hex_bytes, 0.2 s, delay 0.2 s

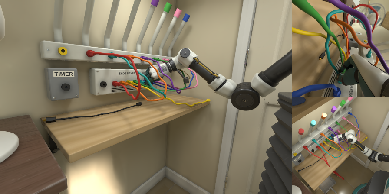R 8 82 761, -58 58 57, -70 0 -71, 0, tips 15 37 126, 16 54 126, 7 43 66, -10 40 59, -21 40 53. Base. Camera 979, 1 20 98, 100 -3 0

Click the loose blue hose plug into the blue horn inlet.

7E27F87F5800800800FFF80080080080080080080080D7F57F480F7F1800800800800800800
